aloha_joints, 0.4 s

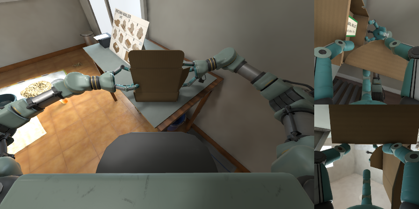R joints 71 46 -69 84 -65 72 31, 549 -108 123, 0 91 -41, -87 20 45, 70, tips 0 -43 146, 37 21 146, -37 22 146. L joints 55 60 -62 115 -61 31 -24, 494 112 139, 31 -93 -21, 65 5 76, 69, tips 0 47 147, 31 -18 145, -39 -23 146. Torso joints 280. Base. Head 0 54. Camera 97 2 486, 59 0 -81, 0 -100 0
[0.958, 1.055, -1.078, 2.000, -1.063, 0.545, -0.416, 0.49, 0.000, 0.047, 0.147, 0.031, -0.018, 0.145, -0.039, -0.023, 0.146, 1.237, 0.803, -1.212, 1.469, -1.138, 1.250, 0.536, 0.49, 0.000, -0.043, 0.146, 0.037, 0.021, 0.146, -0.037, 0.022, 0.146, 0.280, 0.000, 0.000, 0.000, -0.003, 0.937]

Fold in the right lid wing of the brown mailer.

[0.913, 1.039, -1.047, 1.984, -1.040, 0.550, -0.474, 0.39, 0.000, 0.039, 0.145, 0.028, -0.016, 0.144, -0.025, -0.019, 0.144, 1.231, 0.800, -1.216, 1.463, -1.139, 1.250, 0.536, 0.53, 0.000, -0.047, 0.146, 0.043, 0.020, 0.147, -0.038, 0.022, 0.146, 0.280, 0.000, 0.000, 0.000, -0.006, 0.936]
